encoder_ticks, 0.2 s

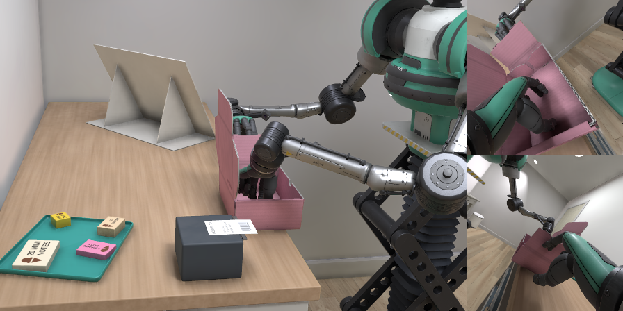R joints 14 31 -9 82 116 -87 -88, 415 -153 938, -1 73 -68, 1 68 73, 66, tips 15 10 126, 23 92 128, 6 90 125, -10 40 64, -21 39 58. L joints 33 30 -39 93 72 -78 -56, 434 69 877, 0 -1 -100, 1 100 -1, 59, tips 14 -10 124, 23 -84 125, 6 -85 125, -10 -40 64, -22 -40 58. Torso joints 333. Base. Camera 753 1237 1403, -20 -93 -31, -98 19 5
2211,2405,1949,2984,3371,1060,1043,66,15,10,126,23,92,128,6,90,125,-10,40,64,-21,39,58,2423,2389,1599,3107,2869,1166,1412,59,14,-10,124,23,-84,125,6,-85,125,-10,-40,64,-22,-40,58,333,0,0,2048

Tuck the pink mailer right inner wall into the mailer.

2213,2355,1942,2967,3388,1069,1028,86,15,-4,125,24,101,125,6,98,125,-10,40,66,-21,39,59,2416,2387,1594,3092,2866,1172,1401,64,15,-8,124,23,-87,125,6,-86,125,-10,-40,65,-22,-40,58,333,0,0,2048
